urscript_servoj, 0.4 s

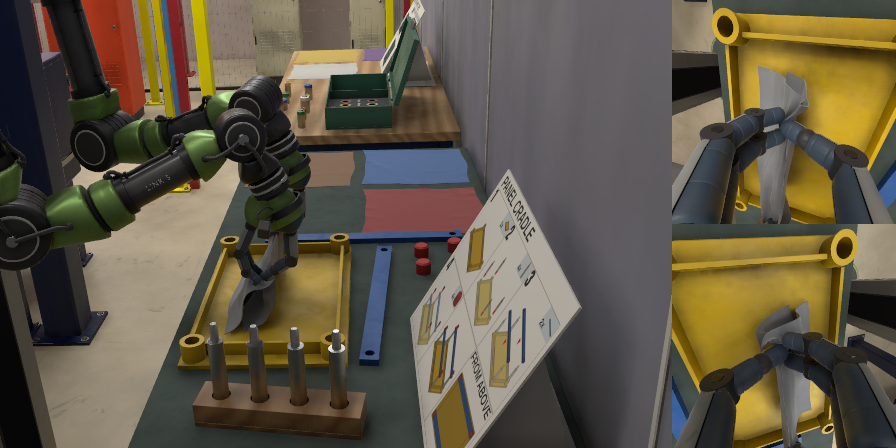R joints -20 3 109 -8 -87 -163, 461 -87 105, -24 -1 -97, -97 -3 24, 0, tips 0 -5 142, 12 7 144, -12 6 144. L joints -19 2 111 -9 -88 -161, 455 100 106, -25 0 -97, 97 3 -25, 0, tips 0 6 142, 12 -8 144, -12 -4 144. Torso joints 717. Base. Camera 667 -1168 668, -7 91 -40, 100 6 -4
servoj([-0.3497, 0.0510, 1.9057, -0.1385, -1.5243, -2.8433]) # right
rq_move(255) # right
set_thumb([0.000, -0.005, 0.142]) # right
set_index([0.012, 0.007, 0.144]) # right
set_middle([-0.012, 0.006, 0.144]) # right
servoj([-0.3264, 0.0293, 1.9317, -0.1531, -1.5382, -2.8168]) # left
rq_move(255) # left
set_thumb([0.000, 0.006, 0.142]) # left
set_index([0.012, -0.008, 0.144]) # left
set_middle([-0.012, -0.004, 0.144]) # left
set_torso([0.717])
set_base([0.000, 0.000, 0.0000])

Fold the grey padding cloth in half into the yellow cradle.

servoj([-0.3129, 0.1624, 1.7147, -0.1081, -1.5109, -2.8700]) # right
set_thumb([0.000, 0.011, 0.133]) # right
set_index([0.012, -0.006, 0.138]) # right
set_middle([-0.012, -0.006, 0.138]) # right
servoj([-0.2854, 0.1376, 1.7444, -0.1184, -1.5193, -2.8475]) # left
set_thumb([0.000, -0.011, 0.133]) # left
set_index([0.012, 0.006, 0.138]) # left
set_middle([-0.012, 0.007, 0.138]) # left
